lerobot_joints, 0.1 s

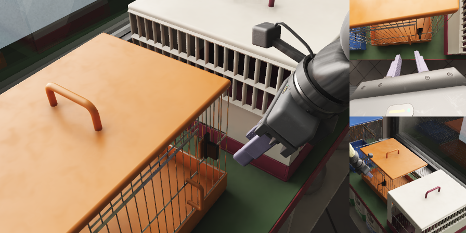R joints 1 47 3 109 -4 -6 3, 645 17 908, 51 4 -86, 2 -100 -4, 36. Torso joints 719. Camera 528 385 1297, 40 -63 -66, -87 -50 -5
{"j1.pos": 1.2, "j2.pos": 46.8, "j3.pos": 2.7, "j4.pos": 108.7, "j5.pos": -3.5, "j6.pos": -6.1, "j7.pos": 3.2, "grip.pos": 32, "t1.pos": 719.3}

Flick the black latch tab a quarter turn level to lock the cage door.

{"j1.pos": 1.4, "j2.pos": 50.5, "j3.pos": 1.9, "j4.pos": 113.7, "j5.pos": -3.1, "j6.pos": -23.8, "j7.pos": 3.0, "grip.pos": 32, "t1.pos": 719.3}
